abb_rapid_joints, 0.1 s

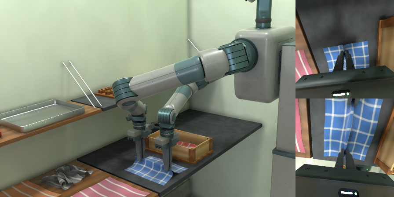R joints 64 -19 -111 75 -112 73 -77, 388 253 37, 0 0 -100, -2 -100 0, 9. L joints 72 40 -109 96 71 -62 62, 562 250 37, 0 0 -100, -1 -100 0, 9. Torso joints 811. Base. Camera -551 1476 816, 63 -73 -27, -77 -64 -4
T_ROB_R: MoveAbsJ [64.3,-19.4,-110.7,75.1,-111.6,73.4,-77.1], vmax, fine, tool0;
T_ROB_R: g_MoveTo 8.6;
T_ROB_L: MoveAbsJ [71.8,40.2,-109.1,95.7,70.6,-61.7,62.1], vmax, fine, tool0;
T_ROB_L: g_MoveTo 8.9;
Set_torso [810.7];
Set_base [0.0,0.0,0.0];

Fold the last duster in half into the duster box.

T_ROB_R: MoveAbsJ [67.3,-18.8,-108.9,79.3,-110.4,75.6,-74.8], vmax, fine, tool0;
T_ROB_R: g_MoveTo 4.4;
T_ROB_L: MoveAbsJ [74.3,42.0,-108.0,99.5,71.4,-64.0,63.0], vmax, fine, tool0;
T_ROB_L: g_MoveTo 4.2;
Set_base [0.0,-0.1,0.0];
